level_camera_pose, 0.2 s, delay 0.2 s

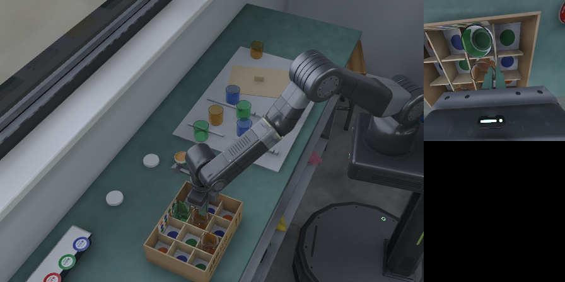R -40 1169 830, 0 100 -1, 43 1 90, 5. Base. Camera 2066, -1 72 69, 100 1 0
R490792457500600499543501590005 B500500500

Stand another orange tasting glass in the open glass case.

R490792458500600499543501590020
